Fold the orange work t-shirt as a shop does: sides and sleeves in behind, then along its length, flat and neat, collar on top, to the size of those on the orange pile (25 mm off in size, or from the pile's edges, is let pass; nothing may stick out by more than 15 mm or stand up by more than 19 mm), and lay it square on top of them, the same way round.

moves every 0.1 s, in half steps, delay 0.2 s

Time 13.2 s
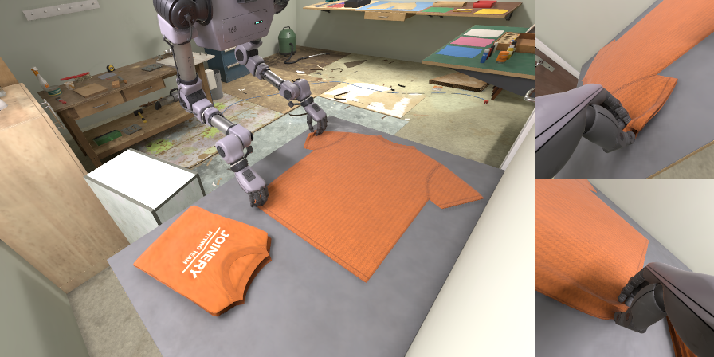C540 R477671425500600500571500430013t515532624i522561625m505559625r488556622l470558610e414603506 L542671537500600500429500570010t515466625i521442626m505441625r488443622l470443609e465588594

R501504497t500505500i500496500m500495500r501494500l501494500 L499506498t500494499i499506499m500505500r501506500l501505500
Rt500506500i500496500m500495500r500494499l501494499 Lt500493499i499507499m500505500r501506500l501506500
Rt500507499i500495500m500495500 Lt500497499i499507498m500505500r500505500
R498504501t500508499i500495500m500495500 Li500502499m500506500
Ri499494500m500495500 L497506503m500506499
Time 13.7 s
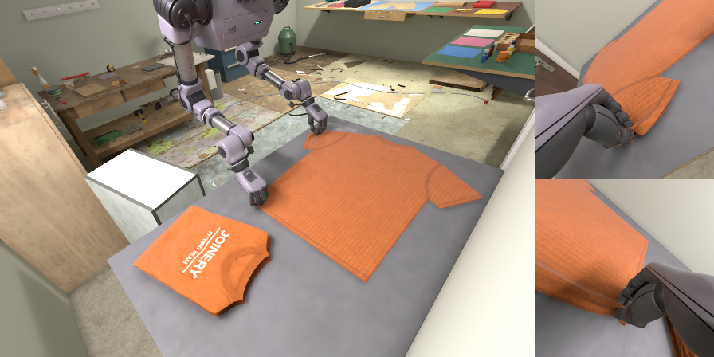C540 R477671425500600500571500430002t515537625i521555626m505553625r489547621l472549609e414603505 L543671536500600500429500570001t515464625i521448626m505447626r489451622l471451610e465589593

Rt500503499i499493499m500494500 Lt501486496i499506498m500503498
R497504503t500507498i500496499m500498499 Lt504468487i499516493m500506495
Rt502525491i499488495m500494496 Lt507454475i498524488m500511493
Rt505542480i498480490m500490494 Lt508451470i498527485m500513492
Rt508552469i498474486m500486492 Lm500513493
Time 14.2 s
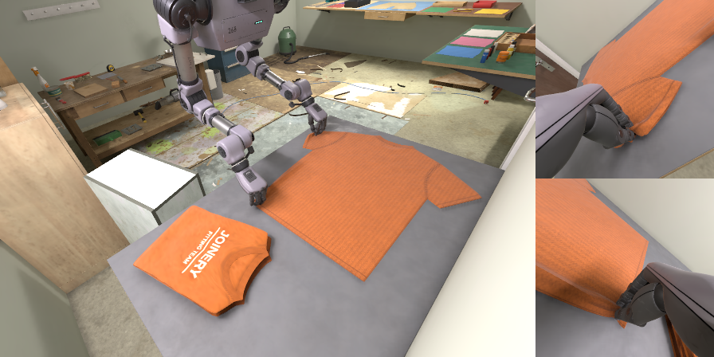C540 R477671425500600500571500430001t515535626i521551626m505550626r489547621l472548609e415603505 L543671536500600500429500570000t515464625i521449626m505449625r489453622l472452609e465589593

hold
Li498529485
hold
R500502500 L501498497m500514492
R501500497m500484491 L506488494t508452470
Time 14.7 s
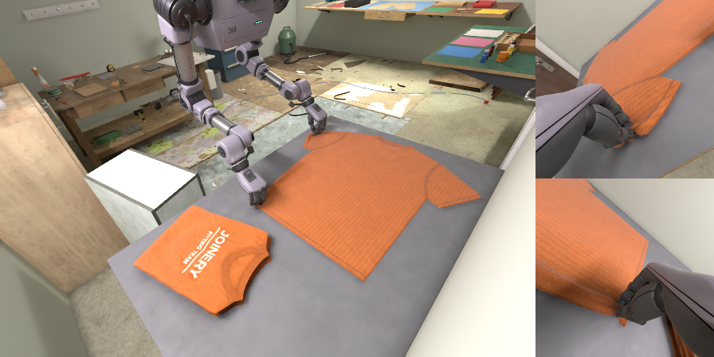C540 R477671425500600500571500430000t514538626i521553626m505551626r489547621l472548609e415603505 L543671536500600500429500570000t515463625i521449626m505449625r489453622l472452609e465589594

R503496497501500502500 L513478488
R505492494503500501500 L516468484503500501500
R508488491503500503500 L519462481503500503500
R507486489503500503500 L522458476503500503500
R510486491503500503500 L526456475504500505500
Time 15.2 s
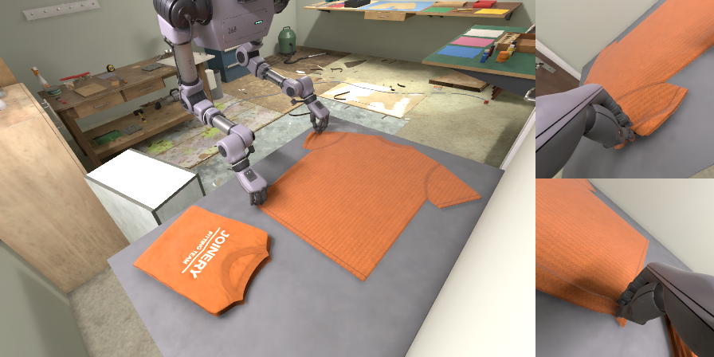C540 R478670424499600501571501430000t514538625i521553626m505551626r489547621l472548609e415604504 L545666534499600501429498570000t515463625i521449626m505449625r489453622l472452609e466590592

R508486491506500505500 L527454473504500505500
R510484491506500506500 L529452472506500505500
R511484488506500506500 L532450469506500506500
R511484488506500506500 L533448466506500506500
R512484486506500506500 L537448463506500506500
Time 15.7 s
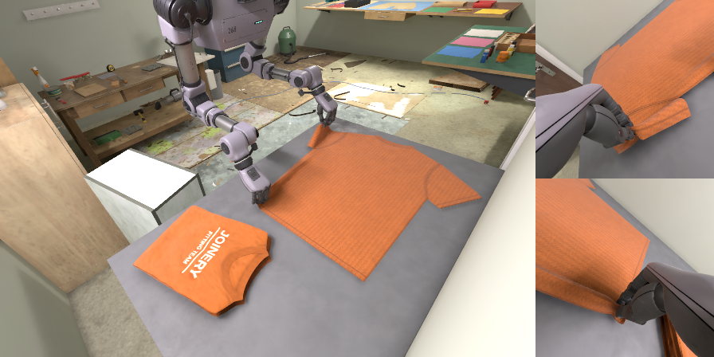C540 R480666422495600505571507430000t514538625i521553626m505551626r489547621l472548609e419605501 L552654527495600505429493570000t515463625i521449626m505449625r489453622l472452609e470595587

R512484486506500506500 L536450461509500508500
R514486485509500508500 L540450460509500508500
R514486485509500508500 L542454460509500508500
R514488485509500508500 L542458460509500508500
R514488485509500508500 L543462457509500510500
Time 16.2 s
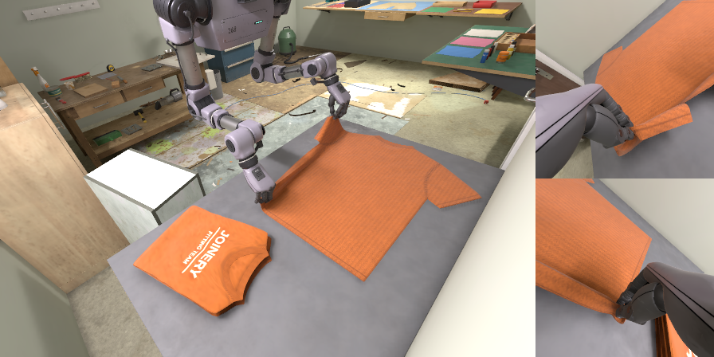C540 R483662418488599512570516430000t514538625i521553626m505551626r489547621l472548609e424607495 L562641517489599511430484569000t514463625i521449626m505449625r489453622l472452609e483604573

R514490483509500508500 L543468457507500510500
R514492485509500510500 L544474455509502508500
R514494485509500510500 L545482456509502508500
R511496488506500506500 L533488466506500506500
L516494484
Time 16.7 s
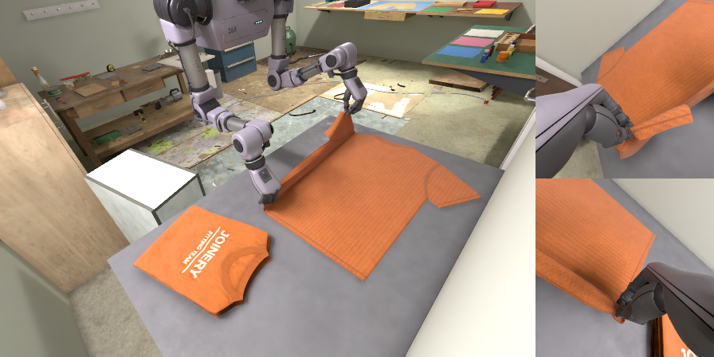C540 R487659414480596520568529432000t514538625i521553626m505552626r489547621l472548609e433609486 L574632505480596520432472568000t513462625i521450626m505448626r489453622l472452609e506608552

Lt510453471
hold
hold
hold
hold
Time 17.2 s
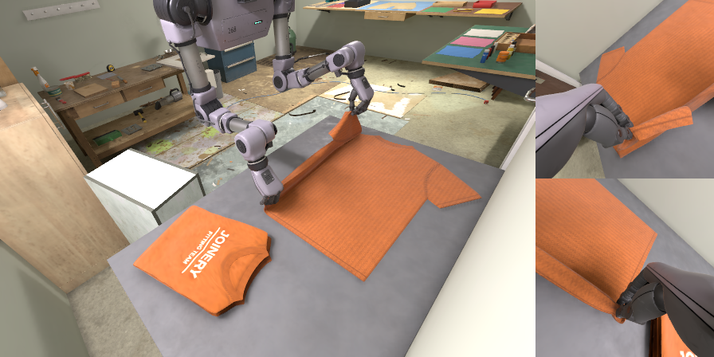C540 R488659414479595521568530433000t514538625i521553626m505552626r489547621l472548609e434609484 L576631503479595521432470567000t512461625i521450626m505448626r489453622l472452609e509608550

hold
hold
hold
hold
hold
hold
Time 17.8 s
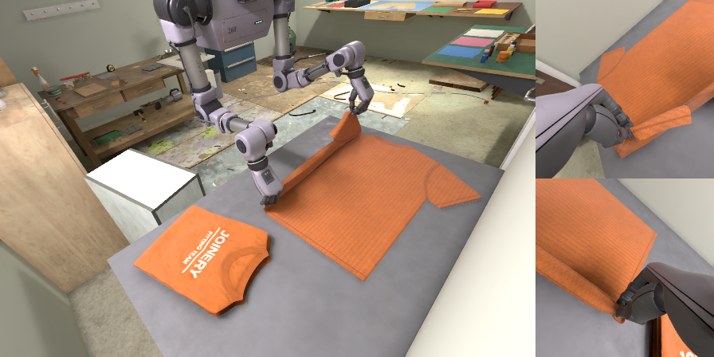C540 R487659414479595521568530433000t514538625i521553626m505552626r489547621l472548609e434609484 L576631503479595521432470567000t512461625i521450626m505448626r489453622l472452609e509608550

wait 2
R506502494504500505500 L518506484503500503500
R511504488507500508500 L535512466509500508500
R517504482509500508500 L544518455509500508500
R514506483509500508500 L541524458509500508500
R511508488509500508500 L536532461509500508500
R515508487509500508500 L540534460507500508500
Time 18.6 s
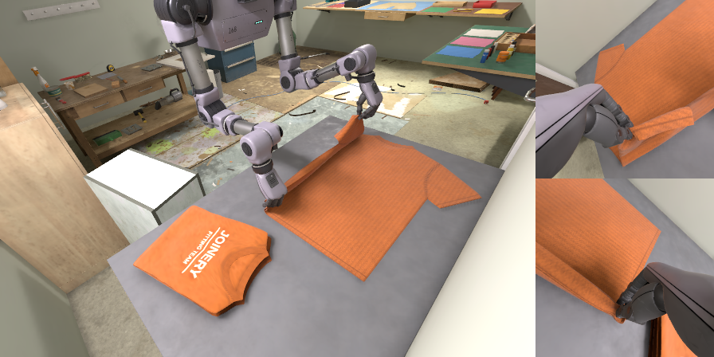C540 R490660411473593527566538435000t514538625i521553626m505552626r489547621l472548609e439608479 L584635496473593527434462565000t512461625i521450626m505448626r489453622l472452609e519606542

R514508485507500508500 L538538461507500508500
R511510488507500508500 L537542463508500506500
R512512490507500508500 L535546464508500506500
R511512488508500506500 L533546466506500506500
R511512488508500506500 L534546468506500505500
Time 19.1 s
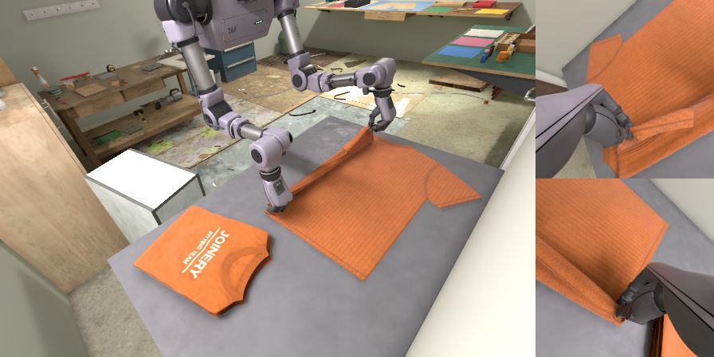C540 R493663408467588533562547437000t514538625i521553626m505552626r489547621l472548609e446607471 L594645486466588534438452562000t512461624i521450626m505448626r489453622l472452609e531601532

R509512489506500506500 L530546470506500505500
R508510491504500505500 L526546471504500505500
R508510491504500505500 L525544473503500503500
R508510491504500505500 L524542476503500503500
R508510491504500505500 L522540476503500503500
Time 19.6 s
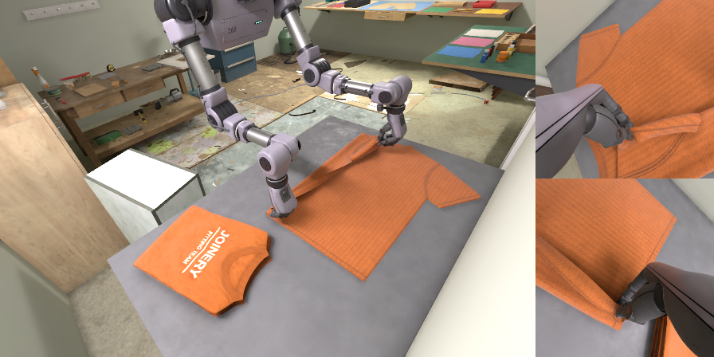C540 R495666406462584538560553440000t514538625i521553626m505552626r489547621l472548609e451605466 L601657479461584538440446559000t512461624i521450626m505448626r489453622l472452609e542593522

R506508494503500503500 L519536481503500501500
R505510494503500501500 L516534484503500501500
R505508494503500501500 L516530484
L513522488
R503502497
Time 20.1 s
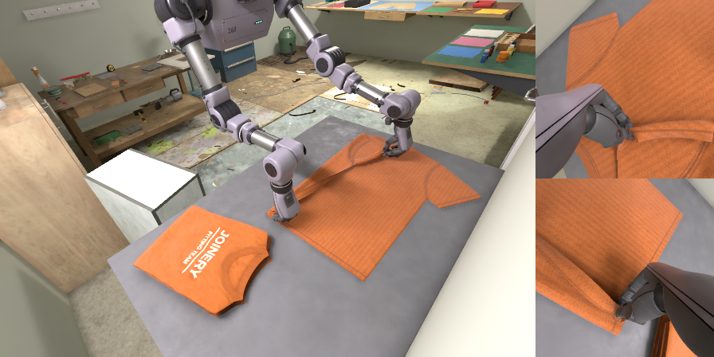C540 R497668405460582540558557442000t514538625i521553626m505552626r489547621l472548609e453604462 L606666474459582540442443558000t512461624i521450626m505448626r489453622l472452609e551583514

L498506501502500499500
hold
hold
hold
hold
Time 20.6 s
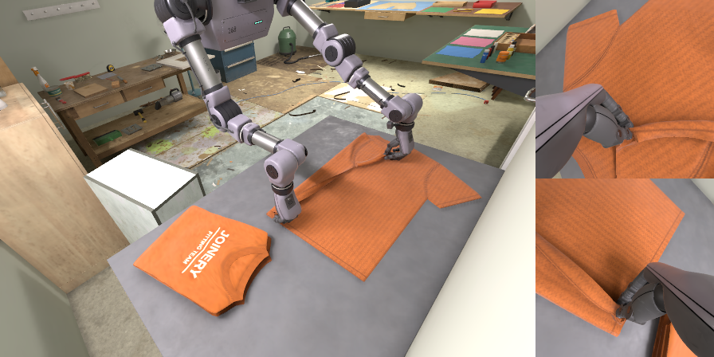C540 R497668404459582540558557442000t514538625i521553626m505552626r489547621l472548609e454603461 L607668473459582540442443557000t512461624i521450626m505448626r489453622l472452609e558571507

hold
hold
hold
R500498500499500498500t507544474i498476488m500488493r500503501l499502501 L502498499497500499500t509458476i498523488m500512494r500498500l499498500
R500496500497500497500t503521490i500494496m500502497r499509501l498511502 L502496499497500497500t505481491i500504497m500498498r499492500l497487502
R500494500494500495500t501490499i501515500m500516499r498525501l495524501 L499496503497500497500t503510499i502481501m500487499r498475501l495477501
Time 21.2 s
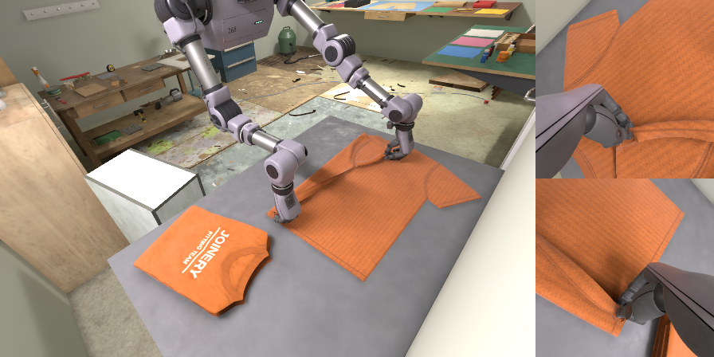C540 R497668404460582540558557442000t514538625i521553626m505552626r489547621l472549609e454603462 L608667472460582540441443558000t512461624i521450626m505448626r489453622l472451609e557574509

R502494499t500477500i502521500m500519499r497529501l494526500 L498494501495500497500t503522501i502475500m500482500r498474500l495476500
R503494497497500497500t501473500i502523498m500519499r498519499l496517499 L500494500494500495500t503528501i502475499m500481500
R501494497496500495500t500483500i501513499m500512500 L500496500496500495500t500517501i501488499r499492499l498492499
R499496498494500495500t500496499i500504499m500505500 L500496500497500497500t500505500i500497500m500494500
R501496497494500495500t500501500 L501494497494500495500i500501500l500499499
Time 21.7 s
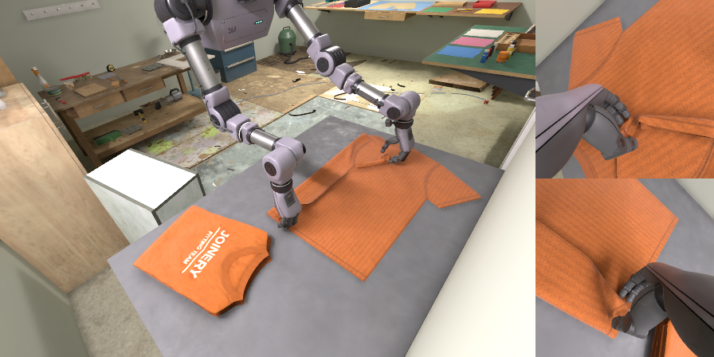C540 R498667404463585537560552440045t515516624i523577625m505575625r487576622l466577610e452604463 L608666473463585537439448560045t516483624i523422625m505425625r487425622l466424610e551583514

R510494493491500490500 L506494494491500490500
R515494487487500485500 L511494488488500487500t500499500i500501500
R516494484484500484500 L512494486484500484500
R517494482483500485500 L514492485482500483500
R516496484483500485500 L515494487483500485500
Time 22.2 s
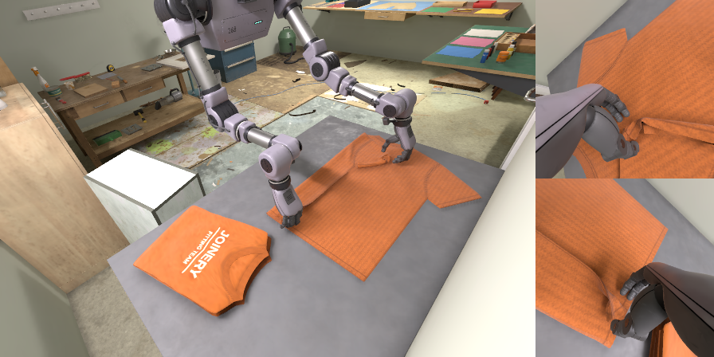C540 R500666401471591530564542436044t515517624i523577625m505577625r487576621l466577610e451605466 L610665471470591530435458564045t515483625i523424625m505424625r487424622l466423609e547588517

R516496484482500483500 L515494487483500485500
R517496482484500482500 L514494485482500483500
R515496483484500482500 L514494485482500483500
R515496483483500485500 L514494485484500484500
R518494484483500485500 L515492487484500484500
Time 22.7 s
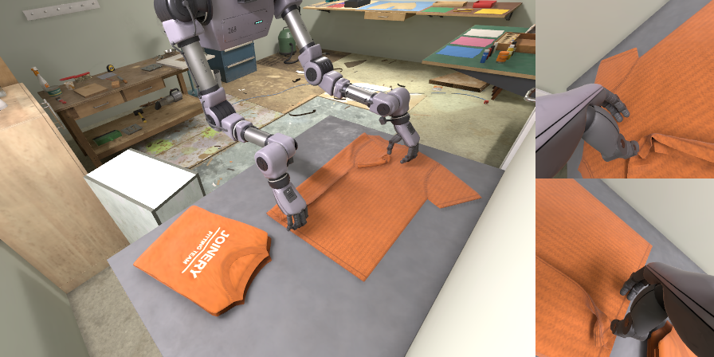C540 R505665396485598515569521431044t515517624i523577625m505577625r487576621l466577610e448606469 L614663466485598515431479569044t515483625i523424626m505424625r487424622l466423609e542593523

R518486484488500487500 L512486486488500487500
R517476482493500492500 L512480486491500492500
R519470479494500494500 L514476485494500494500
R521468479494500494500 L515474487494500494500
R518470484494500494500 L511476488494500495500
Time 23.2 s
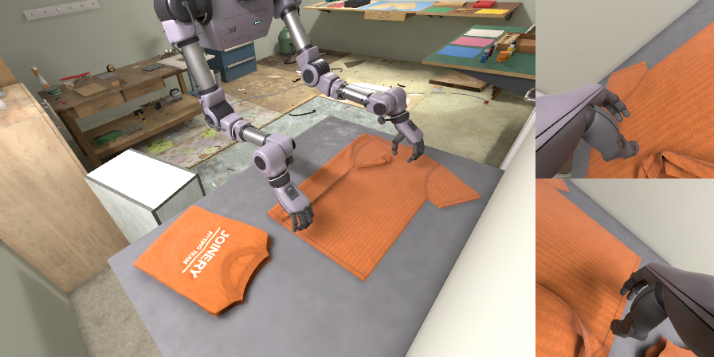C540 R511660390497600503571505429044t515517624i523577625m505577625r487576621l466577610e447607470 L619659462497600503429495570044t515483625i523424626m505424625r487424622l466423609e540595525

R516472484494500495500 L511478488494500495500
R511482488 L510484491
hold
hold
hold
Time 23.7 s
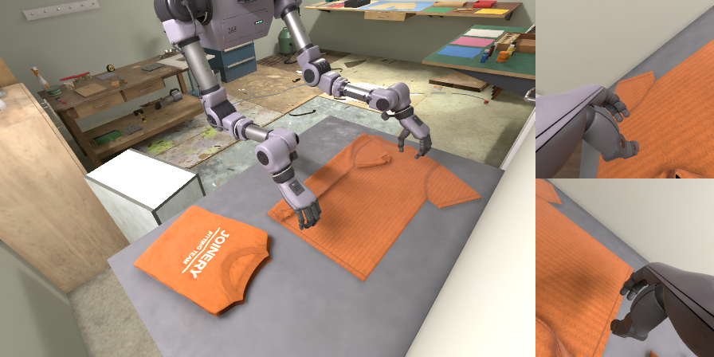C540 R514654387500600500571500429044t515517624i523577625m505577625r487576621l466577610e449606468 L621654459500600500429500570044t515483625i523424626m505424625r487424622l466423609e540595524

hold
hold
R481500521t500496500i500504500m500504500r500505500l499504500 L481500521500508500500t500503500i500497500m500497500r500496500l499497500
R465500542t500492500i501507500m500508500r499508500l499507500 L462500539503514501500t500507500i501493500m500493500r499493500l499495500
R453504557t500489500i501510500m500510500r499510500l498510500 L449502552503516501500t500510500i501490500m500490500r499490500l498491500
R455502552t500489500i501511500m500511500r499511500l498509499 L452500549503518501500t500511500i501489500m500489500r499490500
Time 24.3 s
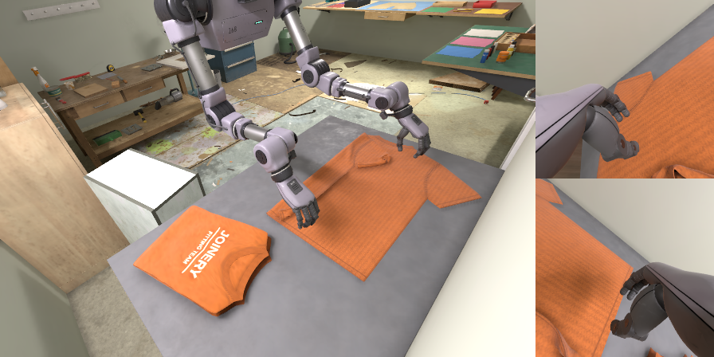C540 R511654391500600500571500429051t515514624i524580625m505580625r486581621l465581610e445607472 L617654463500600501433499574050t515485625i523421626m505421625r486420622l465420609e537598528

R458500547t500489500i501511500m500511500r499511500l498508498 L456498545503518501500t500511500i501490500m500489500r499489500l499493500
R459500549t500489500i501511500m500511500r499511500l498508497 L456498545503518501500t500511500i501490500m500489500r499489500l499493499
R455502552t500489500i501510500m500511500r499510500l498509496 L452500549503518503500t500511500i501490500m500489500r499489500l498492497
R455502552t500489499i501507501m500511500r499510500l498508496 L454500548503516503500t500511499i501492500m500490500r499490500l498490495
R457500549t500492499i500505500m500508500r499508500l499507496 L456500545501516504500t500509498i501491499m500491500r499492500l498492497
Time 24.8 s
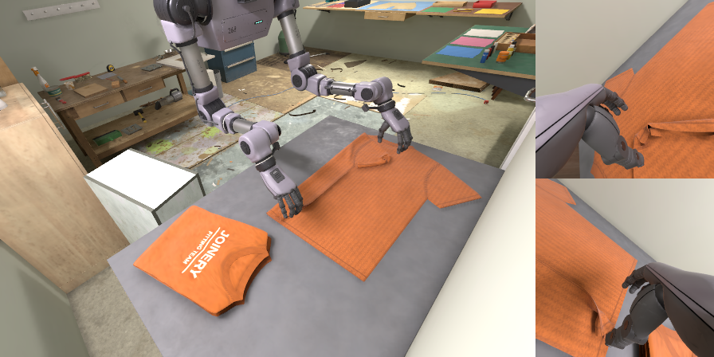C540 R499655405500600500571500429087t515496624i525598625m505598625r485598622l462595607e435608487 L604654476499600503445497584085t515503625i525403626m505403625r485403622l463408608e528605542

R457500549i500504499m500505500 L454500546501518502500r499494500
R457502551 L452500547503518501500l499494497
R457504549 L457502545503516503500
R461514542i500501500 L473512542501516502500
R465526536 L489524539500514500500
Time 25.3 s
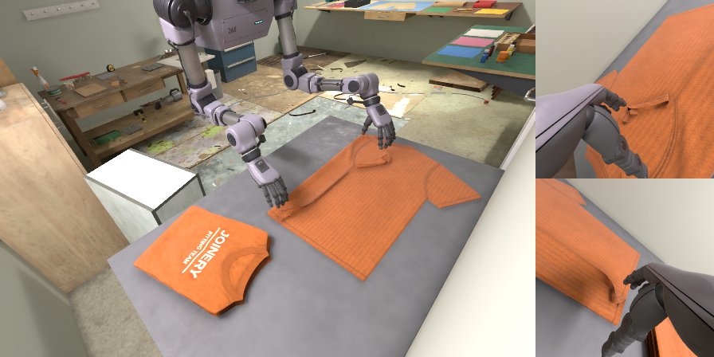C540 R488655416500600500571500429096t515488623i526605624m505606625r484606622l461599605e427607498 L593654486499600504458495591096t515512623i526396625m505394625r484393622l460399604e521608552

R468532533 L496532535500514500500
R470532530 L498534532501514502500
R481532519 L500534519
R495532506 L501534504
R501530497 L503534495
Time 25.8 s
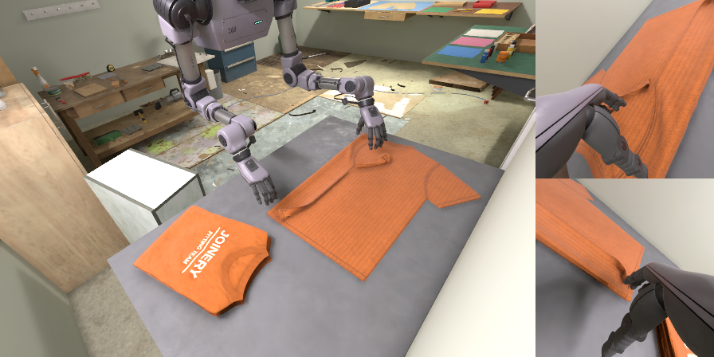C540 R479663426500600500571500429096t515488623i526605624m505606625r484606622l461599605e417603508 L590662496498600505470495595096t515512623i526396625m505394625r484393622l460398603e521608564

R503528497 L503534495
R510522493 L503524491
R515514483 L504510480
R520508477 L509504474
R519508479 L507504477
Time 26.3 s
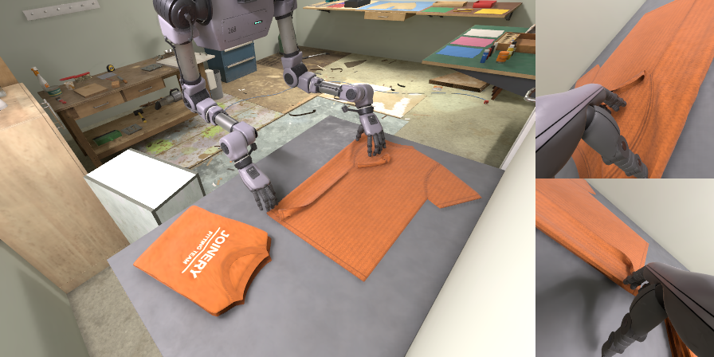C540 R481669424500600500571500429096t515488623i526605624m505606625r484606622l461599605e419604505 L591669494498600505470495595096t515512623i526396625m505394625r484393622l460398603e522608561

R518506484 L506502479
R516502484 L505500477
R514500485 L507500475
R514498485 L507500475
R516498484 L507500477
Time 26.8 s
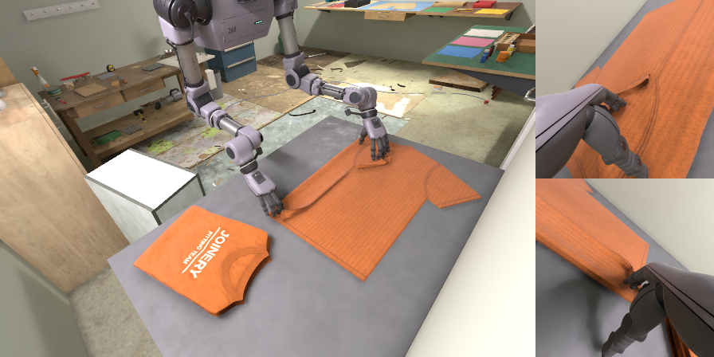C540 R486670419500600500571500429096t515488623i526605624m505606625r484606622l461599605e423606500 L593669487498600505470495595096t515512623i526396625m505394625r484393622l460398603e524607554

R516500484 L507498477
R516500484 L507500477
R514500485 L507500475
R514500485 L507500475
R514500485 L507500477
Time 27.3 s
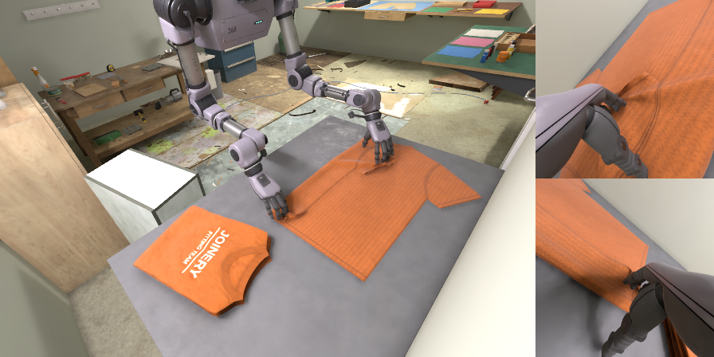C540 R490670415500600500571500429096t515488623i526605624m505606625r484606622l461599605e426607496 L595669481498600505470495595096t515512623i526396625m505394625r484394622l460398603e526606548

R516500484 L507500477
R516500484 L507500477
R515500483 L507498475
R515500483 L507500477
R516500484 L507500477
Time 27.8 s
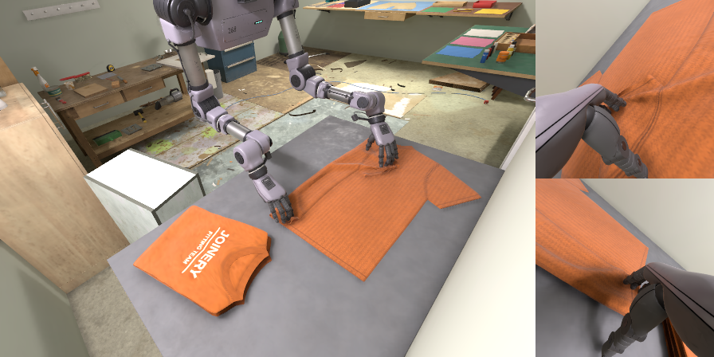C540 R493670412500600500571500429096t515488623i526605624m505606625r484606622l461599605e429608493 L597669476498600505470495595096t515512623i526396625m505394625r484394622l460398603e528605543

R517498486 L507500477
R514498485 L507500475
R514498485 L507498475
R512484486 L506484479500498500500
R512468490 L503468482500496500500
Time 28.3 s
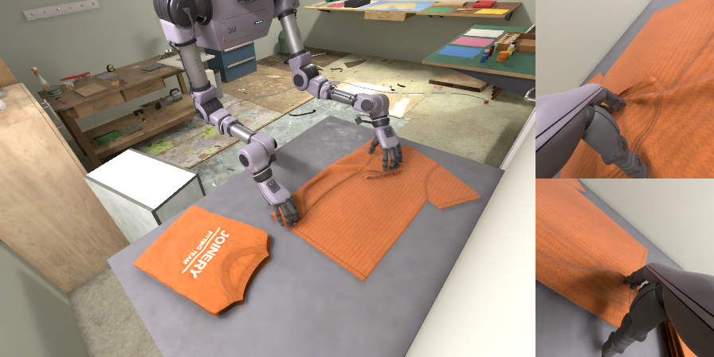C540 R497670408500600500571500429096t515488623i526605624m505606625r484606622l461599605e433608488 L599669469498600505470495595096t515512623i526396625m505394625r484394622l460398603e530603537

R508460493 L502460485499494498500
R510458491 L501458483500494500500
R509458489 L501460483500494500500
R510462491 L503462484500494500500
R505478496 L501476491
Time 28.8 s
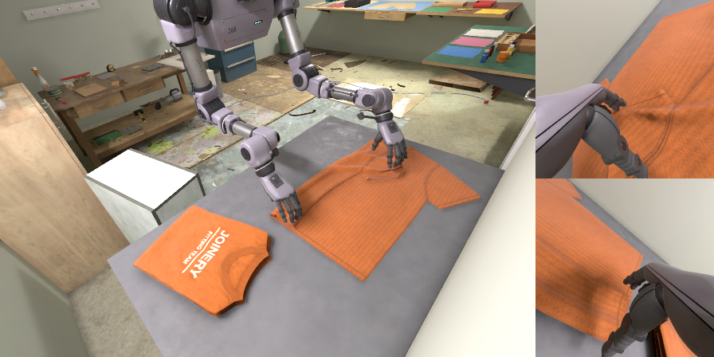C540 R501660404500600500571500429096t515488623i526605624m505606625r484606622l461599605e436608486 L600659464498600505465495594096t515512623i526396625m505394625r484394622l460398603e530602532

R502492499
hold
hold
hold
hold
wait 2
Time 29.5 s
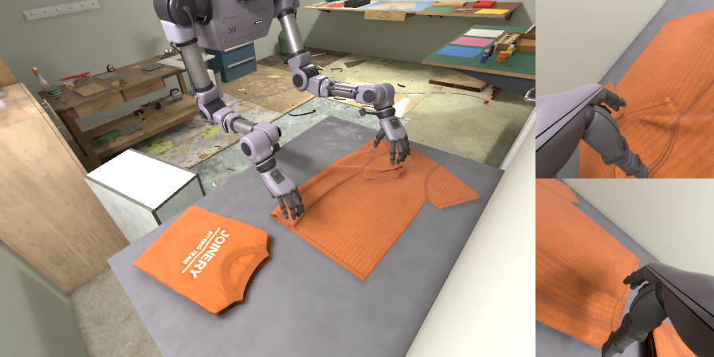C540 R501657404500600500571500429096t515488623i526605624m505606625r484606622l461599605e437608486 L600656463498600505464495593096t515512623i526396625m505394625r484394622l460398603e530602531

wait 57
Rt500503501m500499500l500501500 L499500504
R503500497t500508501i500497501m500496500r500496500l501496502 L501502531500498500500
R505500494t500511501i499493501m500493500r501493500l502493503 L505506561
R506498494t500512500i499490501m500490500r501490500l502491504 L508506579502498499500
R508498491t500511500i499490500m500489500r501490500l502492503 L508506579
R509498489t500511500i499490499m500489500r501489500l502492502 L507506575501498502500
R507498489t500511500i499490500m500489500r501489500l502491501 L507506575
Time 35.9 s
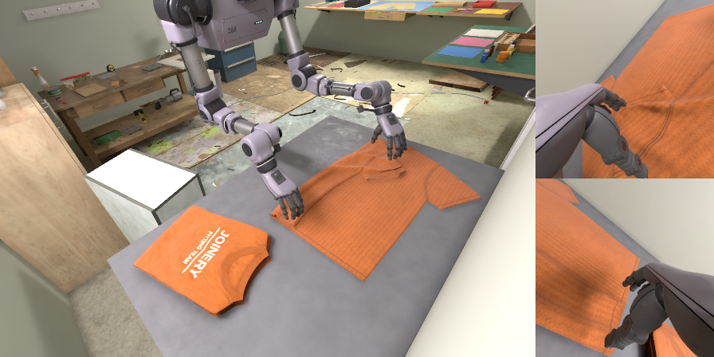C540 R502657403500600500571500429080t515501624i525596626m505597625r485597622l463591608e438608484 L601657476498600505463494593096t515512623i526396625m505394625r484393622l460398603e529605544

R510498491t500507500i499490500m500489500r501489500l502491500 L506506580501498502500
R510498491t500505500i499490500m500489500r501490500l501497499 L507506575
R511498488t500504500i500496500m500495500r500495500l501498499 L508506577502498499500
R510498486i500495500m500495500r500495500l500498500 L506506573502498499500
R510498486t500503500 L502512547
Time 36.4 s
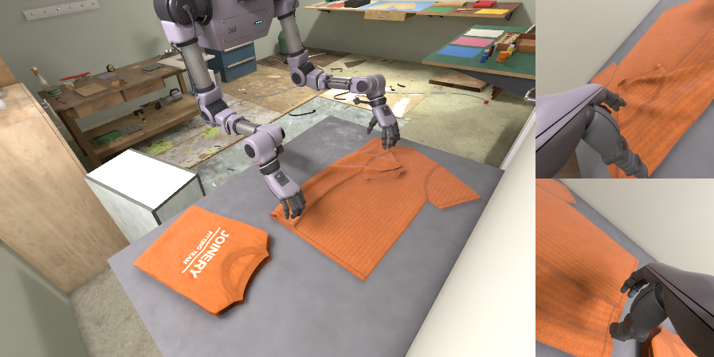C540 R505657400500600500571500429051t515513624i523580625m505580625r486580622l465579609e440608481 L602659496498600506462494592096t515512623i526396625m505394625r484393622l460398603e530606565

R512498486t500509499i500494499m500497499 L501520523
R512498484t499500500i500499500m500499500 L500524508
R512498484t500505500i500497500m500498500 L500524506
R512498486t500497500i500501500m500500501 L500524508
R512498486t500498500i500501500 L500524508
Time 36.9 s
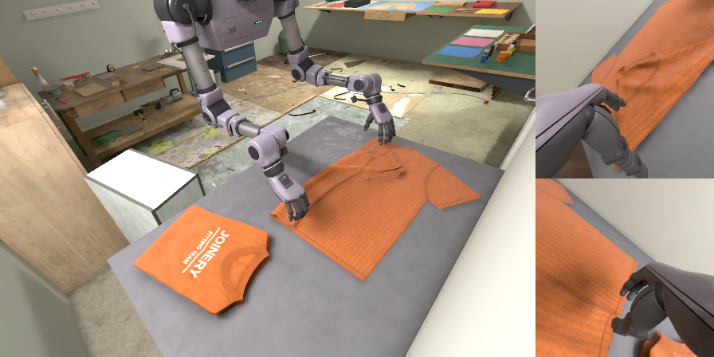C540 R508656396500600500571500429040t515520624i523575625m505576625r487577622l466577610e443608478 L603663505498600506461493592096t515512623i526396625m505394625r484393622l460398603e530605571

R512498484m500501500 L500524508
R510498486 L500520508
R510498486 L497512511
R512498486 L494506514
R512498486 L492500515
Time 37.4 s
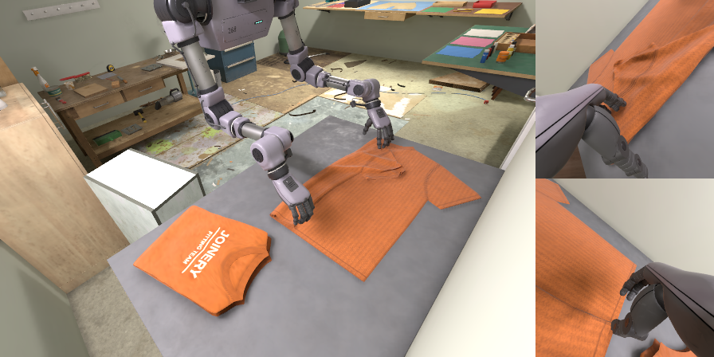C540 R511656392500600500571500429044t515518624i523576625m505576625r487577622l466577610e446607473 L603669508498600506461493592096t515512623i526396625m505394625r484393622l460398603e530605572

R512498486 L492500515
R512496486 L495500516
R511498488 L495500516
R509498489 L493500517
R509498489 L493502517
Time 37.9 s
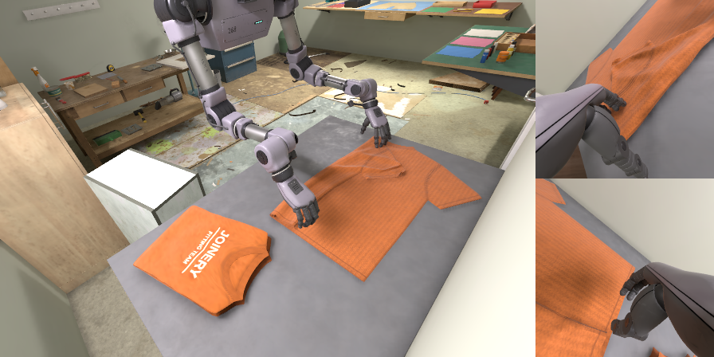C540 R514655388500600500571500429044t515517624i523576625m505576625r487577622l466577610e449606469 L601669512498600506461493592096t515512623i526396625m505394625r484393622l460398603e529605577

R509498489 L494500514
R511498488 L494500514
R510498491 L493500517
R508500491 L493500517
R506500492 L493500517
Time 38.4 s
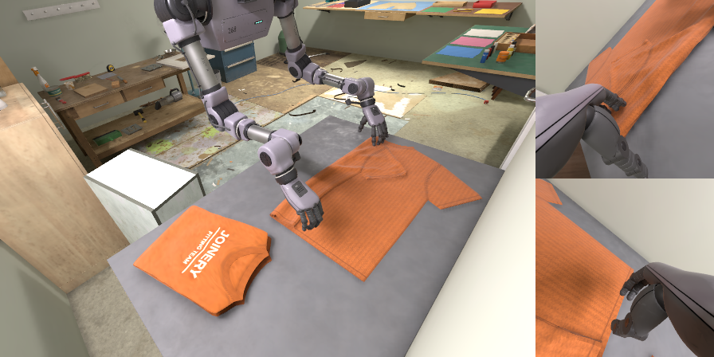C540 R517655385500600500571500429044t515517624i523576625m505576625r487577622l466577610e451605466 L599669516498600506461493592096t515512623i526396625m505393625r484393622l460398603e527604581

R506498492 L496500514
hold
L499500503
L498500501
hold
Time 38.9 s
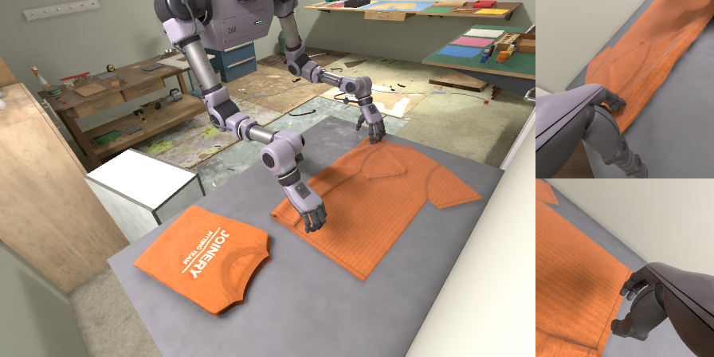C540 R518654384500600500571500429044t515517624i523576625m505576625r487577622l466577610e452604465 L598669519498600506461493592096t515512623i526396625m505393625r484393622l460398603e527603585

hold
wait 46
L495500506
L493500513
L490502516
L490500514
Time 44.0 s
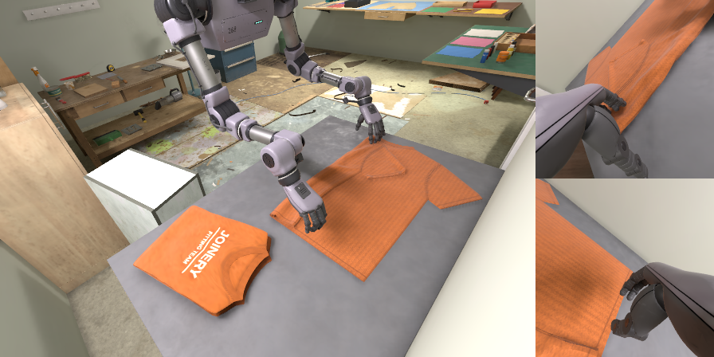C540 R518654384500600500571500429044t515517624i523576625m505576625r487577622l466577610e452605465 L597669520498600506461493592096t515512623i526396625m505393625r484393622l460398603e526602586

L490500514
L492500515
L492500515
L492500513
L490502514
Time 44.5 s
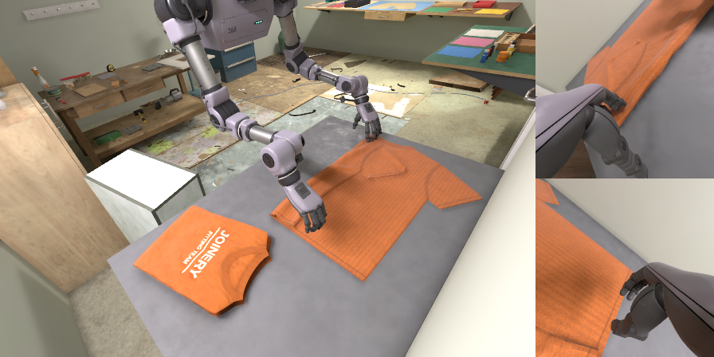C540 R518654384500600500571500429044t515517624i523576625m505576625r487577622l466577610e452605465 L595669524498600506461493592096t515512623i526396625m505393625r484393622l460398603e525601591

L490502516
L490500516
L492498513
L494488508501498502500
L499476503
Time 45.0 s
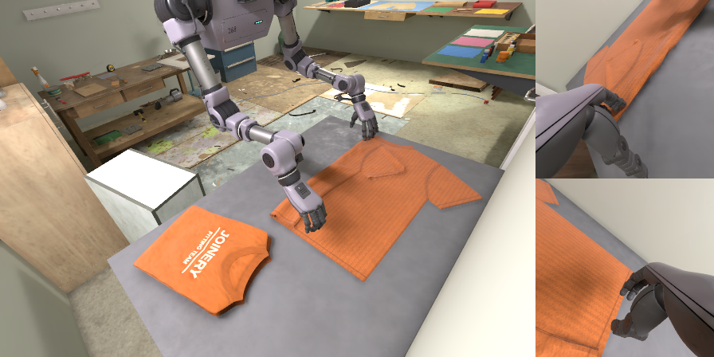C540 R518654384500600500571500429044t515517624i523576625m505576625r487577622l466577610e452605465 L592669528498600506461493592096t515512623i526396625m505393625r484393622l460398603e523599595

L499468498500496500500
L499468498
L498468501500496500500
L500472500
L499482498
